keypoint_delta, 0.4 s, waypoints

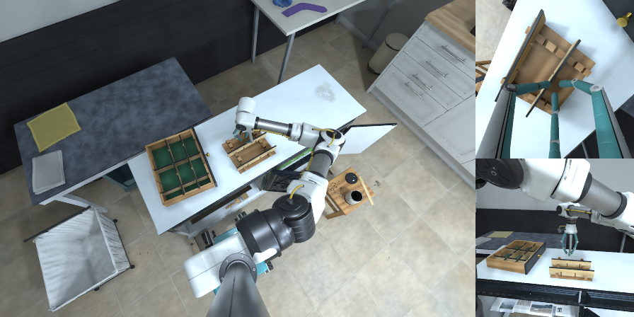R 34 1051 550, 0 100 0, -58 0 82, 21, tips 0 -17 200, 15 9 199, -15 9 199. Camera 1158, 0 92 38, 100 0 0

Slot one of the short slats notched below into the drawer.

R524526510500500495500500506t500499499i501500500m500500500
